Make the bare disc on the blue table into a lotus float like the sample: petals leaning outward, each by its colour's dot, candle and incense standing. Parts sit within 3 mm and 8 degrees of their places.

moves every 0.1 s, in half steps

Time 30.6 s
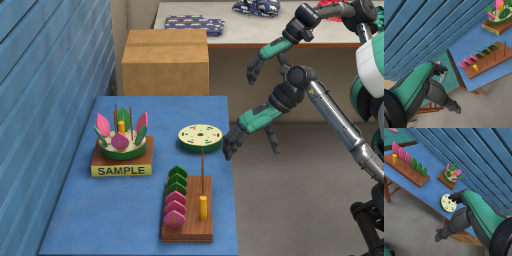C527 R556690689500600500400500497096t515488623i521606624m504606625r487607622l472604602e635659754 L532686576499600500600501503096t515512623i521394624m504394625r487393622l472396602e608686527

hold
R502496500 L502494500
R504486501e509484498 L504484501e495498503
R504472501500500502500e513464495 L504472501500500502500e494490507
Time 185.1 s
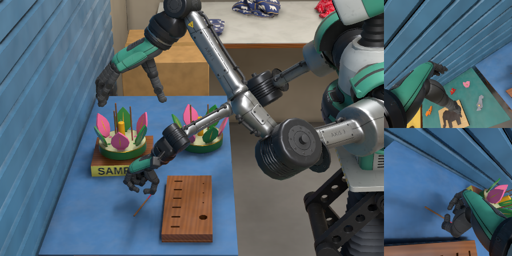C527 R460750624499600500407499536006t518532606i518562607m506543574r490540565l479539559e549690671 L467633539499600500600501497096t515512623i521394624m504394625r487393622l472396602e542642498

R500502500
R500516500500502500500
R498532498
R498544498498502500500
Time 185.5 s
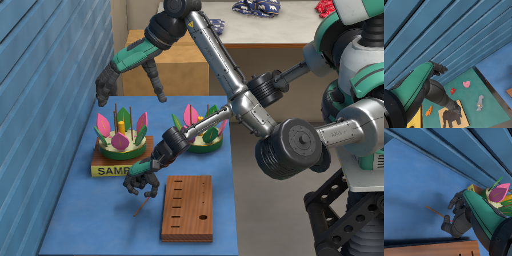C527 R460753624500600500407499536008t518530606i518564608m506543574r490540566l479539559e549691669 L467633539499600500600501497096t515512623i521394624m504394625r487393622l472396602e542642498

R498546498e500504482
R500534498
R500518500
R502512500
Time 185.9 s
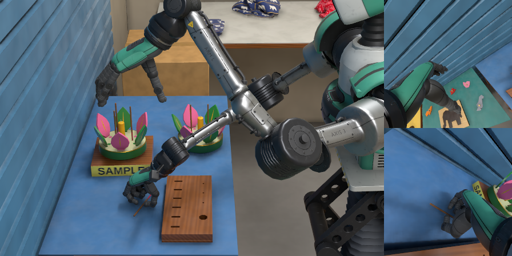C527 R459761624500600500407500537008t518530606i518564608m506543574r490540566l479539559e549691666 L467633539499600500600501497096t515512623i521394624m504394625r487393622l472396602e542642498

hold
R500502500
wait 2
Rt500503500i500498500
Rt500505500i501496500
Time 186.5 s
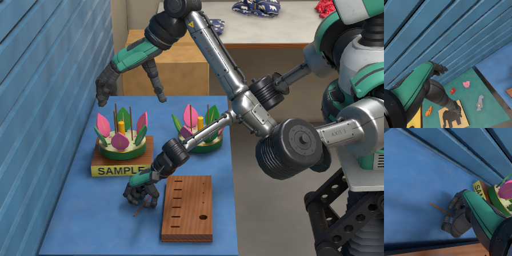C527 R459761624499600499407500537007t518531606i518563607m506543574r490540566l479539559e549692666 L467633539499600500600501497096t515512623i521394624m504394625r487393622l472396602e542642498

hold
R502502500i500496500
Ri500496501
Rt500501500i500496501
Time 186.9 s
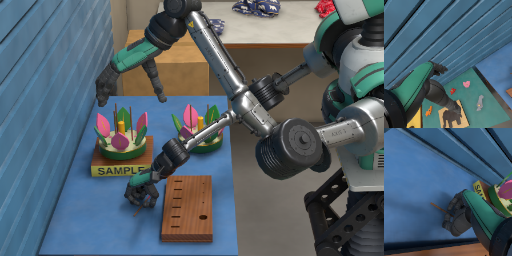C527 R459761624499600499407500537000t518535606i518558607m506543574r490540566l479539559e549692666 L467633539499600500600501497096t515512623i521394624m504394625r487393622l472396602e542642498

Rt500502500i500496500
Rt500502500i501495500
Rt500503500i501495500
Rt500503500
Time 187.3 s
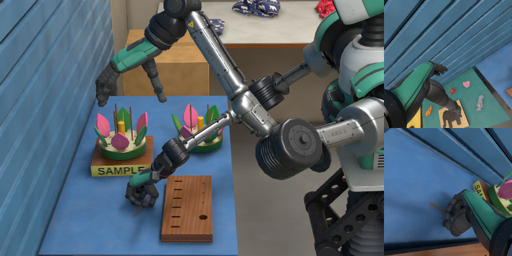C527 R459761624499600499407500537000t518538606i519553607m506543574r490540566l479539559e549692666 L467633539499600500600501497096t515512623i521394624m504394625r487393622l472396602e542642498

Rt500503500i500497500
Rt500500499i500499499
Rt500502498i500497498m500500498r500501498l500500498
Rt501505496i501494496m500500497r500500497l501500497
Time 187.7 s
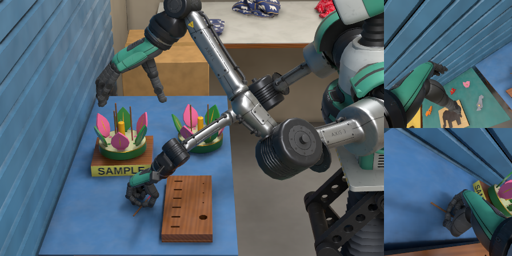C527 R459761624499600499407500537000t517538606i519553607m506543573r490540565l478539558e549692666 L467633539499600500600501497096t515512623i521394624m504394625r487393622l472396602e542642498

R500500500t501505497i501495497m500500497
R500490500m500500497r500500497l501501497
R500474500i501495498m500500497r500500497
R500456500m500500497l500500498
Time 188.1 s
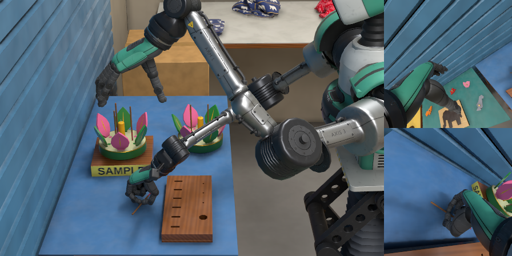C527 R459758624500600499407500537000t518538606i519553607m506543569r490540561l479540555e549691667 L467633539499600500600501497096t515512623i521394624m504394625r487393622l472396602e542642498

R500446500m500500497r500500497l500500498
R500454500
R500470500i501495497m500500497r500501497l500501498
R500484500
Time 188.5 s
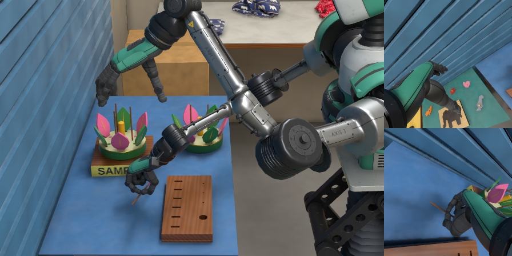C527 R460750624500600500407500537000t518538606i519553607m506544566r491541558l479540553e548690670 L467633539499600500600501497096t515512623i521394624m504394625r487393622l472396602e542642498

R500490500m500500497l500501498
R500496500m500501498r499501499
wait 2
Rm500501499r500502499l500501500
R500498500
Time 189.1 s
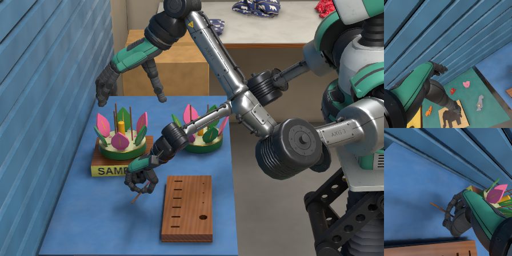C527 R459749624500600499407500537000t518538606i520553607m506545563r490542556l478542551e548689670 L467633539499600500600501497096t515512623i521394624m504394625r487393622l472396602e542642498

R500488500498504500500
R502476500496508501500
R507468497489514504500
R512466492482522507500
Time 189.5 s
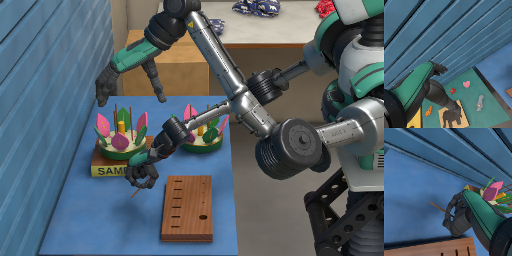C527 R460744623497600494410500544000t518538606i520553607m506545563r490543556l478542551e549689671 L467633539499600500600501497096t515512623i521394624m504394625r487393622l472396602e542642498

R519466488475528511500e512508519
R524468482473534513500
R526472481471536514500
R527476479470538518500
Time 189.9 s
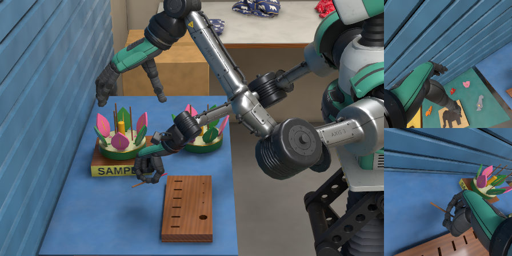C527 R465737619483596476424503565000t518538606i520553607m506545563r490543556l478542551e552692674 L467633539499600500600501497096t515512623i521394624m504394625r487393622l472396602e542642498

R529482479473538521500
R531484478475538521500
R531486478475538523500
R531490478476538526500
